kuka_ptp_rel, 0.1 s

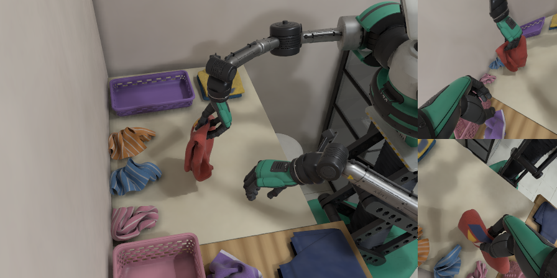R joints 93 15 -73 61 75 -98 -131, 639 -82 967, 65 -5 -75, -75 7 -66, 2, tips 17 36 126, 22 53 126, 4 54 126, -12 45 121, -28 49 110. L joints 74 67 -56 111 81 -59 7, 542 206 1004, 11 -9 -99, -81 57 -14, 20, tips 15 -30 125, 21 -64 125, 4 -65 125, -13 -65 122, -28 -67 109. Torso joints 229. Base. Camera 795 781 1772, -14 -71 -69, -98 20 0

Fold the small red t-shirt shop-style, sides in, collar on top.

R: GRIP(0.0)
